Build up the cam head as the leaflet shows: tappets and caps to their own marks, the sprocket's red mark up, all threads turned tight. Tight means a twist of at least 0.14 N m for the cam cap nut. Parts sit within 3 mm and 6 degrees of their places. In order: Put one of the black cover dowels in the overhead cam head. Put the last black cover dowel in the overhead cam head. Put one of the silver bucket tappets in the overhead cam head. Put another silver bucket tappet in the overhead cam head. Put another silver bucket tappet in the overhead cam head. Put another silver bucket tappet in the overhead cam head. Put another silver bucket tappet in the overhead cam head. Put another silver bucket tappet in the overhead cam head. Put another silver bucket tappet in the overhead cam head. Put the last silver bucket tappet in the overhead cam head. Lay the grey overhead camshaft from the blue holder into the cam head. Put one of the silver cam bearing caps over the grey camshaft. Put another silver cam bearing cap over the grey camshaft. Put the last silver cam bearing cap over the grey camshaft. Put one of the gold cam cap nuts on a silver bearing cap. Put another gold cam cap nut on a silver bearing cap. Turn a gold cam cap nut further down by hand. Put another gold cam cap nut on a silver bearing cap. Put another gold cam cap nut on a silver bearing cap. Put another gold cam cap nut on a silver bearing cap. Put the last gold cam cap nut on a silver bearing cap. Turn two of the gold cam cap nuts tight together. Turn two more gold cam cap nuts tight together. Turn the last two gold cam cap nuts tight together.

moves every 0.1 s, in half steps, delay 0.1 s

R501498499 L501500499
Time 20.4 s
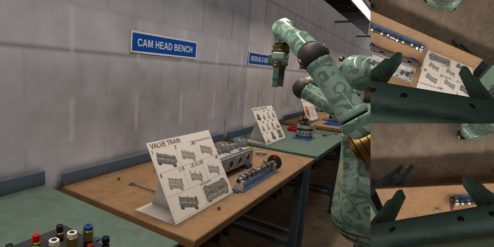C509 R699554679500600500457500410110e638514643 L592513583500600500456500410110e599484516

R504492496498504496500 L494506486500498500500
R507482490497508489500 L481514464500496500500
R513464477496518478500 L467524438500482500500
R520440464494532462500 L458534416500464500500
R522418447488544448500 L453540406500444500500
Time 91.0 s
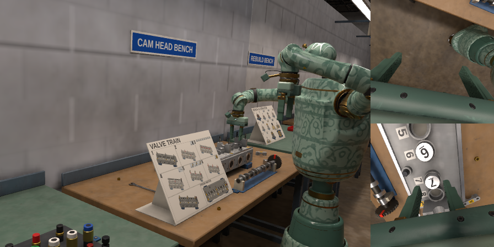C509 R574591705499600500419499559042e608534769 L590540546500600500552500585110e655505518

R500394500
R500398500
R502408500
R502424500
R500444500
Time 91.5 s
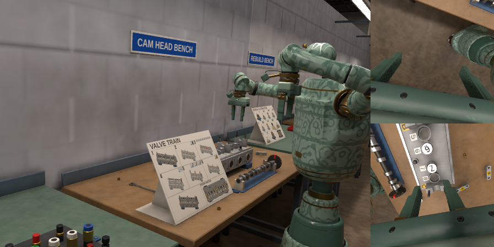C509 R574564705499600500419499558042e607523769 L590540546500600500552500585110e655505518

R500464500
hold
R500496502
hold
hold
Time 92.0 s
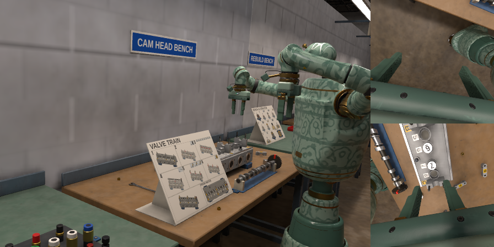C509 R574558705500600500419500558042e606519768 L590540546500600500552500585110e655505518

R502500500
hold
B501501500
B503503500
B506506500
B509509500
B511511500
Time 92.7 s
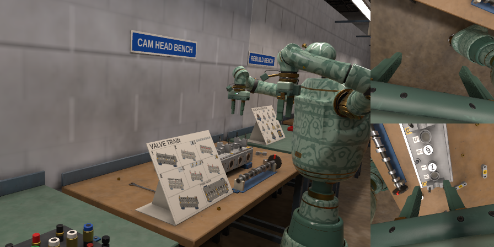C509 R573558703500600500419500559042e605519766 L589539544500600500552500585110e654505516

B512513500
B514515500
B517518500
B520520500
B521521500
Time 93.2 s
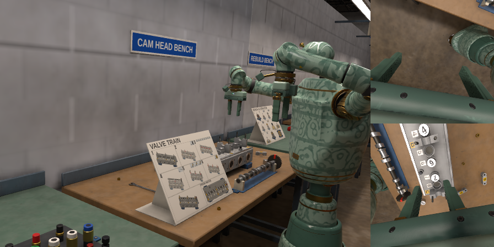C509 R566558693500600500419500559042e599519757 L582539534500600500552500585110e647505507

B522523500
B524525500
B526526500
B527527500
B527528500
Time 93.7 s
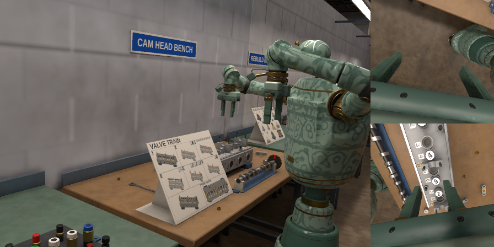C509 R555558677500600500419500559042e588519742 L571540518500600500552500585110e637505492

B528529500
B529529500
B530530500
B530531499
B530531499
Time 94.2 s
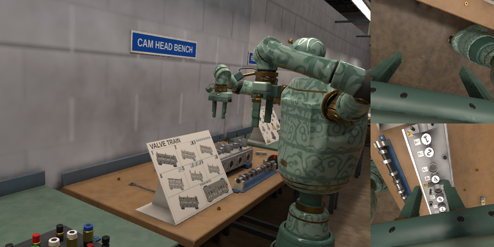C509 R542558659500600500419500559042e575519724 L558539500500600500552500585110e624505474

B529530500
B529529500
B528529500
B527528500
B527527500
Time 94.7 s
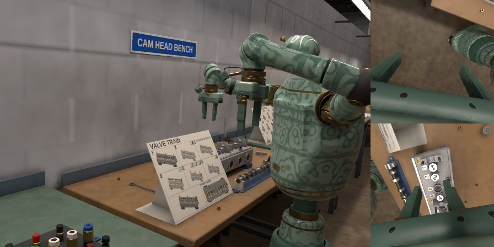C509 R529558640500600500419500559042e562519705 L544540481500600500552500585110e610505455

B526526500
B524525500
B522523500
B521521500
B519520500
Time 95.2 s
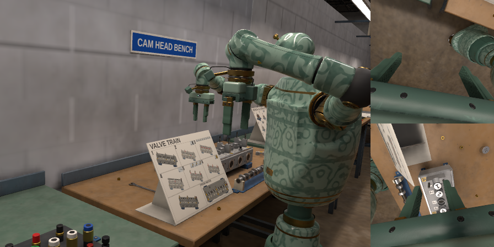C509 R518558624500600500419500559042e551519689 L533540465500600500552500585110e599505439

B517518500
B515515500
B513513500
B511511500
B508508500
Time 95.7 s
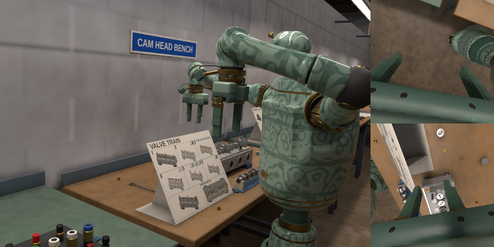C509 R510558614500600500419500559042e543519678 L526540455500600500552500585110e591505428

B505506500
B503504500
hold
hold
R496490509
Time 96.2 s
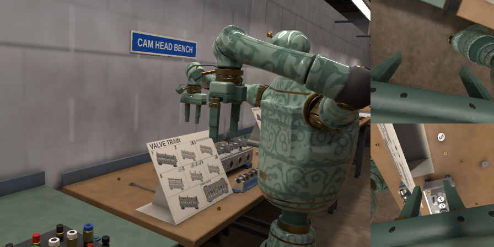C509 R509558612500600500419500559042e541519675 L525540453500600500552500585110e589505425

R488488517500502500500
R477512532500514500500
R464542549500528500503
R458562559500552500500
R457570561500576502500
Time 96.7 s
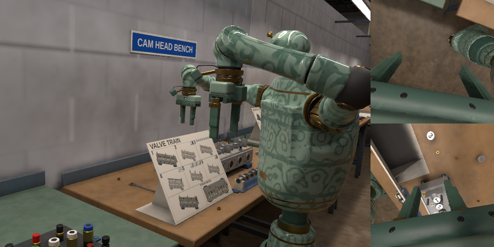C509 R502563620500600500429500571045e544521677 L525540453500600500552500585110e589505425

R456572559500588502500
R458568557500592502503
R456568557500594502500
R458568559500592502500
R458568559500592502500
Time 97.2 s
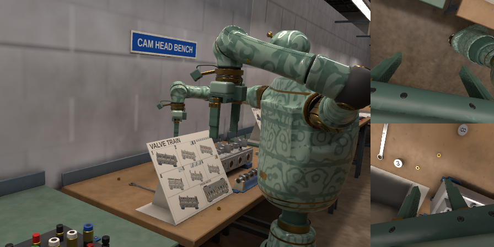C509 R490583637500600500506500600048e548530681 L525540453500600500552500585110e589505425

R458566557500594502500
R458566557500594502500
R456568557500592502500
R456570557500590502500
R456572559500586502500
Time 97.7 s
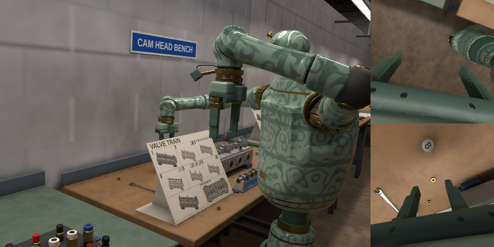C509 R479602653501600500581500558048e547538679 L525540453500600500552500585110e589505425

R459570555503568503500
R464566547503544503500
R475556533500522502500
R487542515500508502500
R495522505
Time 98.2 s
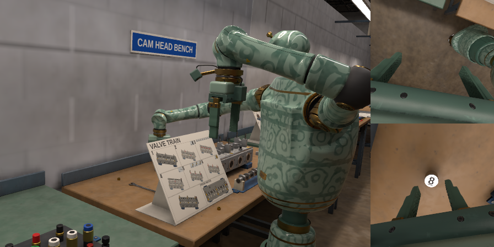C509 R470619665500600500599500517048e541547671 L525540453500600500552500585110e589505425

hold
hold
R501508496
R503518493
R501522496
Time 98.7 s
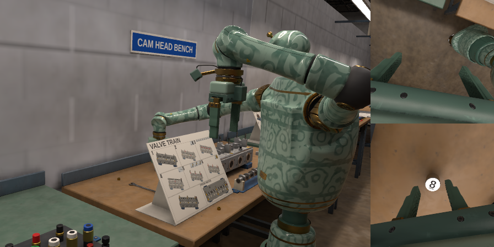C509 R470623665500600501599500516048e540549670 L525540453500600500552500585110e589505425

R500524500
R502522500
R502518500
R500510500
hold
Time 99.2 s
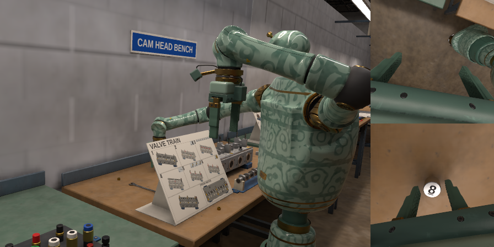C509 R470629665500600501599500516048e539552668 L525540453500600500552500585110e589505425

hold
R502498500500500500460
R502500500500500500460
R500500500500500500460
R500500500500500500490
R500500500500500500490
